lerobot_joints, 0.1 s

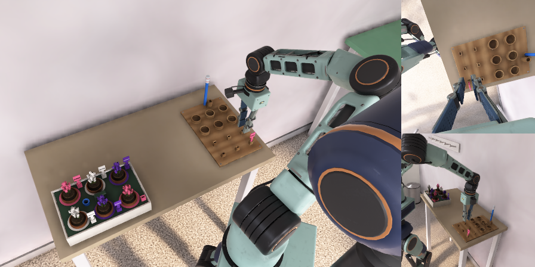R joints -55 -53 -114 109 -57 60 -81, 131 -455 134, 0 0 -100, 73 -69 0, 20. Torso joints 389. Base. Camera 117 355 1018, 13 -63 -77, -96 -28 7
{"j1.pos": -54.7, "j2.pos": -52.6, "j3.pos": -113.6, "j4.pos": 108.7, "j5.pos": -56.6, "j6.pos": 60.2, "j7.pos": -80.6, "grip.pos": 14, "t1.pos": 388.7, "forward.pos": 0.0, "left.pos": 0.0, "turn_left.pos": 0.0}

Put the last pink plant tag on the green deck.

{"j1.pos": -53.5, "j2.pos": -54.9, "j3.pos": -115.5, "j4.pos": 106.2, "j5.pos": -58.4, "j6.pos": 60.1, "j7.pos": -83.8, "grip.pos": 15, "t1.pos": 388.7, "forward.pos": 0.0, "left.pos": 0.0, "turn_left.pos": 0.0}
